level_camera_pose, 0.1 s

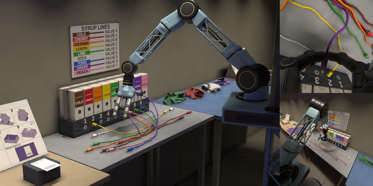R -93 676 2198, -12 98 -14, -18 -16 -97, 0, tips 0 -13 158, 30 114 165, 0 10 160, -30 118 163. Base. Camera 781, 0 24 97, 100 0 0
R477669799488598486482484403000t500500500i500500500m500500500r500500500 B500500500

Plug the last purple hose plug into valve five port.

R481670807484598487465482408000t500503499i500500501m500495497r500498502
